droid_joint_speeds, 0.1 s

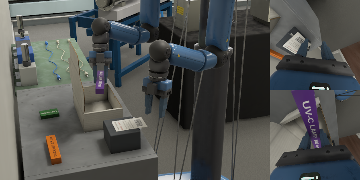R joints -11 -4 118 10 -100 -42, 437 -106 1026, 20 21 -96, -83 56 -4, 33. L joints 5 -3 117 -2 -106 16, 434 253 1019, 13 5 -99, -36 93 0, 45. Torso joints 845. Base. Camera 1271 1284 1701, -54 -74 -41, -80 60 -2

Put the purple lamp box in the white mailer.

[-0.34, 0.42, -0.52, 0.05, -0.05, -0.30, 0.68, 0.00, 0.00, 0.00, 0.00, 0.00, 0.00, 0.52, 0.000, 0.000, 0.000, 0.00]
